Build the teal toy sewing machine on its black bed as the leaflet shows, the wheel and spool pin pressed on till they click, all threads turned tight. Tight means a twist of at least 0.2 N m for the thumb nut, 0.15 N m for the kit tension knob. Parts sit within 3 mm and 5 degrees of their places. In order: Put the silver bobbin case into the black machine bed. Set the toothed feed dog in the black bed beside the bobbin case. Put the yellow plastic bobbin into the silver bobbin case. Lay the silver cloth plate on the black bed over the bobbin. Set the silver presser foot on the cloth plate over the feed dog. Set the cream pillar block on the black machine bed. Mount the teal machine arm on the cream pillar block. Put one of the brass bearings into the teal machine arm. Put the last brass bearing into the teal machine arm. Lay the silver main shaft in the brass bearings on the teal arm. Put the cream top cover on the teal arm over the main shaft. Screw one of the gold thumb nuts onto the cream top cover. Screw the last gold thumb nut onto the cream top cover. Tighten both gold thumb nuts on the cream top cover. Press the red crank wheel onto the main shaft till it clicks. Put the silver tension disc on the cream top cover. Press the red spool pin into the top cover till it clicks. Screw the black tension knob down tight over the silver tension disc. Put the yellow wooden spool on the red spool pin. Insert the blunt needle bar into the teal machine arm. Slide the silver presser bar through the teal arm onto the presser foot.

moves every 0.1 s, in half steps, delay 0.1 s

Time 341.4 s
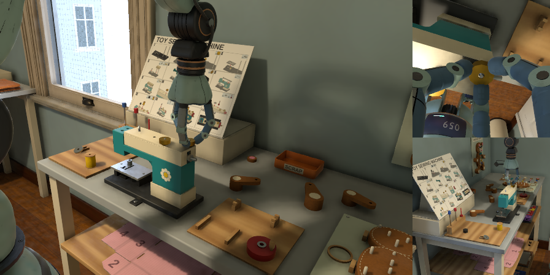C522 R493568416499600500567501426019t500482646i518506645m487508645e453447365

R506500498500518500500
R506500498499522498500t501523487i469493482m520483485
R506500498499524498500
R506500498500524500500
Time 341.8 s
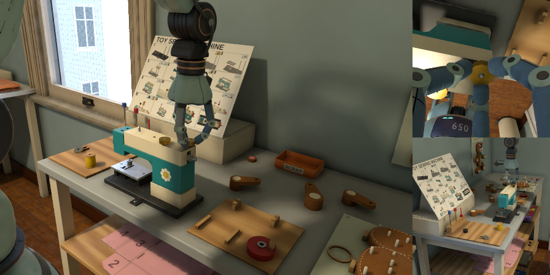C522 R493568416500600500555500416019t500482646i517506646m486507645e453447365

R505500496500522500500
hold
hold
hold
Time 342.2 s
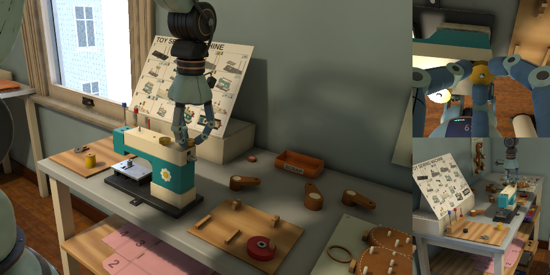C522 R493568416499600500549501413019t500482646i518506646m486506645e453447365

R506500495500512500500
R506500495500520500500
R506500495499524498500
R506500495499524498500
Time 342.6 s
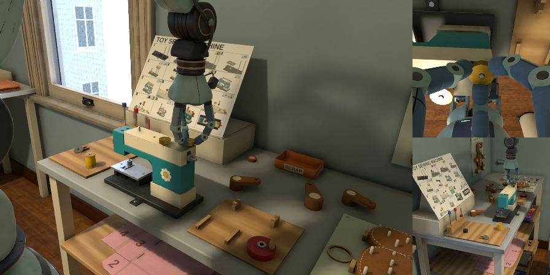C522 R493568416500600500540500408019t500481646i518506646m486507645e453447365

R505500496500522500500t501524487i468495482
R503500495500522500500t501524486
Rt501523487i471497484m522483484
Rt501522488i473498485
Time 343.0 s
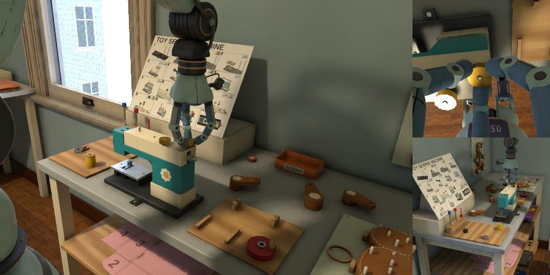C522 R494568417500600501528501404019t500482646i515505645m484509646e453447365

Rt501522488i473499485m522482484
Rt501522487
R499502493500504500500t501522487m521481484
R499502493500512500500t501522487i472500485
R499500493498518501500t501523487i471500484
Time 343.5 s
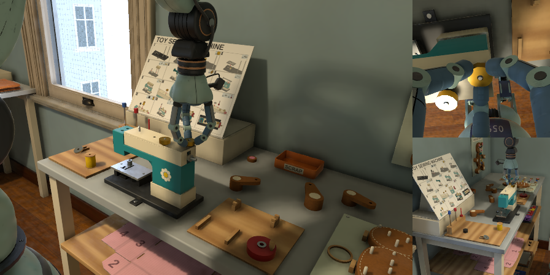C522 R494568417500600501525501403019t500482646i516505645m484509646e453447365

R499500493498520501500t501523487m522480483
R499502493500522500500t501523486i470500483m522479482
R498502491500522500500t501523487m522478482
R498500491500522500500
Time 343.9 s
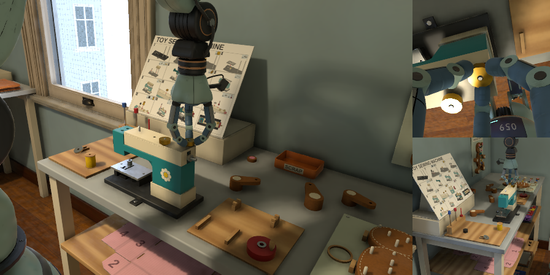C522 R494568417500600501511501401019t500482645i516504645m485510646e453447365

Rt501524486i468501482m522476481
Rt501524486i468502482m521475481
R496502493497504500500t501523486i467503482m520474481
Rt501523487
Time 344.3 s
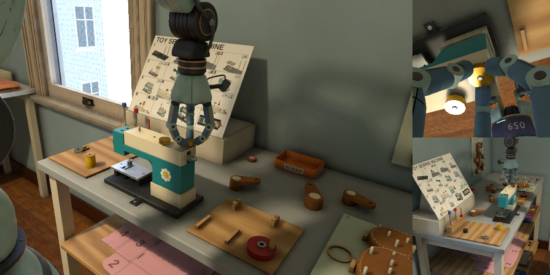C522 R494568417500600500506500400019t500483645i516504645m486511646e453447365

Rt501523486m520473481
R498500491500504500500t501524486i466503481m521473480
R498500491500512500500t501524486i466504481m520472480
R496502493500518500500t501524486
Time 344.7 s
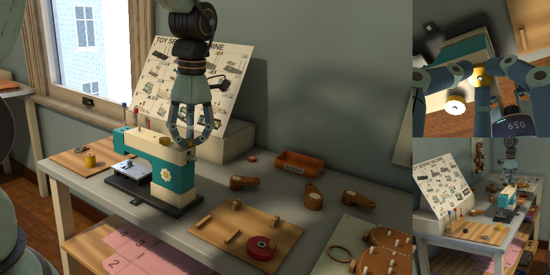C522 R494568417500600500503500400019t500482645i516504645m485510646e453447365

R496502493500522500500t501524486
R496500493498524501500t501524486i466504481
R496500493498524501500t501524486m520471479
R496502493500522500500t501524486
